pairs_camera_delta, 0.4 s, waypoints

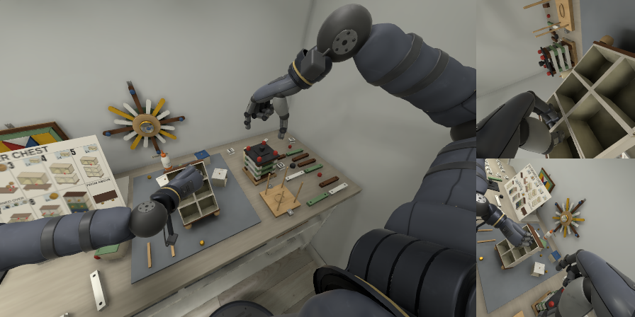R 67 -76 411, 0 75 66, -87 -33 37, 52, tips 15 1 124, 15 92 126, 6 44 74, -10 40 66, -21 40 59. L -173 55 546, -41 -29 86, -90 29 -33, 1, tips 15 -37 124, 24 -53 125, 7 -53 125, -10 -44 56, -22 -42 51. Base. Head -26 42. Camera 582, 0 -75 -66

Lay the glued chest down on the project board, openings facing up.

R: position x=+0 y=+0 z=+0 grip=-1 thumb thumb_x=+0 thumb_y=+0 thumb_z=+0 index index_x=+0 index_y=+0 index_z=+0 middle middle_x=+0 middle_y=+0 middle_z=+0 ring ring_x=+0 ring_y=+0 ring_z=-1 little little_x=+0 little_y=+0 little_z=+0 | L: position x=-14 y=+3 z=+43 rotation rx=-17.1 ry=+5.5 rz=-6.2 grip=-1 thumb thumb_x=+2 thumb_y=-16 thumb_z=-6 index index_x=-2 index_y=+8 index_z=-3 middle middle_x=-1 middle_y=+7 middle_z=-4 ring ring_x=+0 ring_y=+0 ring_z=+0 little little_x=+1 little_y=+0 little_z=+0 | base forward=+0 left=+0 turn_left=+0.0
